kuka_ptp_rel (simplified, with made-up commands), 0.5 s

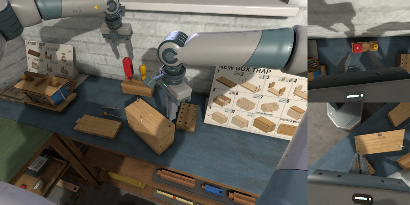R joints 109 31 -100 119 104 -83 -49, 500 -101 199, 1 -1 -100, 71 70 0, 6. L joints 114 26 -114 72 -76 76 -132, 781 211 256, 23 3 -97, 10 -99 0, 66. Torso joints 713. Base. Camera 131 -166 636, 67 24 -70, 30 -95 -4

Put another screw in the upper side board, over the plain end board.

R: PTP_REL {A1 -0.03, A2 -0.18, A3 0.13, A4 0.13, A5 0.02, A6 -0.02, A7 0.34}
R: GRIP(0.2)
L: PTP_REL {A1 0.01, A2 0.14, A3 -0.02, A4 0.13, A5 -0.03, A6 -0.02, A7 -0.01}
